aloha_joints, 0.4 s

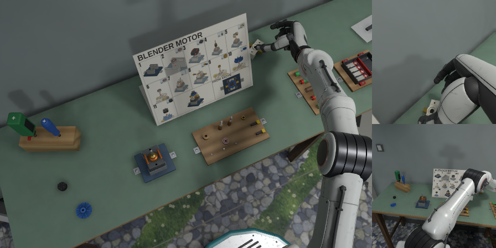R joints 40 59 64 -79 -20 140, 839 -473 924, 69 32 -65, 44 -90 3, 62, tips 21 9 177, 21 124 178, 9 62 105, -14 57 93, -31 55 85. Torso joints 527. Base. Camera 299 199 1928, 34 -20 -92, -49 -87 0
[0.693, 1.026, 1.123, -1.386, -0.354, 2.452, 0.45, 0.021, 0.009, 0.177, 0.021, 0.124, 0.178, 0.009, 0.062, 0.105, -0.014, 0.057, 0.093, -0.031, 0.055, 0.085, 0.527, 0.000, 0.000, 0.000]

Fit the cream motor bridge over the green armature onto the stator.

[0.677, 1.136, 1.053, -1.295, -0.311, 2.368, 0.46, 0.021, 0.009, 0.177, 0.021, 0.123, 0.178, 0.009, 0.062, 0.105, -0.014, 0.057, 0.093, -0.030, 0.055, 0.084, 0.527, 0.000, 0.000, 0.000]
